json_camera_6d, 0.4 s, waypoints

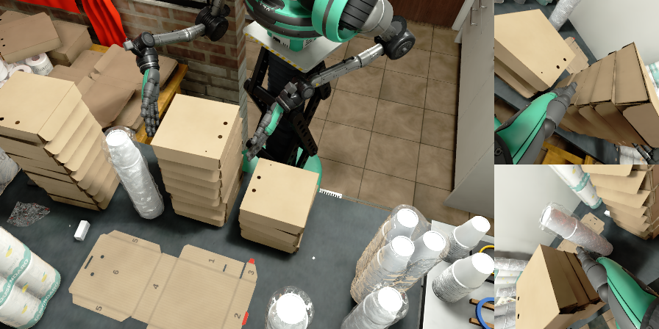R -225 -166 1141, 80 59 -16, -56 81 17, 28, tips 56 104 74, 26 140 101, 5 154 102, -18 145 98, -40 123 85. L -18 -122 1210, -98 5 21, -5 -100 1, 29, tips 55 -104 75, 26 -141 100, 5 -154 102, -18 -145 98, -39 -121 88. Base. Camera 1192, -2 -55 -83
{"right": {"position": [-0.225, -0.166, 1.141], "rotation": [-0.226, 0.047, -0.973, -0.562, 0.809, 0.170], "gripper": 0.028, "thumb": [0.056, 0.104, 0.074], "index": [0.026, 0.140, 0.101], "middle": [0.005, 0.154, 0.102], "ring": [-0.018, 0.145, 0.098], "little": [-0.040, 0.123, 0.085]}, "left": {"position": [-0.018, -0.122, 1.210], "rotation": [-0.213, 0.002, -0.977, -0.052, -0.999, 0.009], "gripper": 0.029, "thumb": [0.055, -0.104, 0.075], "index": [0.026, -0.141, 0.100], "middle": [0.005, -0.154, 0.102], "ring": [-0.018, -0.145, 0.098], "little": [-0.039, -0.121, 0.088]}, "base": [0.000, 0.000, 0.000]}

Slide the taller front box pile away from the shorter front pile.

{"right": {"position": [-0.202, -0.123, 1.209], "rotation": [-0.236, 0.179, -0.955, -0.541, 0.792, 0.282], "gripper": 0.028, "thumb": [0.056, 0.104, 0.074], "index": [0.027, 0.143, 0.097], "middle": [0.005, 0.154, 0.102], "ring": [-0.018, 0.145, 0.098], "little": [-0.040, 0.124, 0.085]}, "left": {"position": [-0.013, -0.128, 1.229], "rotation": [-0.208, -0.003, -0.978, -0.048, -0.999, 0.013], "gripper": 0.029, "thumb": [0.056, -0.104, 0.075], "index": [0.026, -0.144, 0.097], "middle": [0.005, -0.153, 0.102], "ring": [-0.018, -0.145, 0.097], "little": [-0.040, -0.122, 0.085]}, "base": [0.000, 0.000, 0.000]}
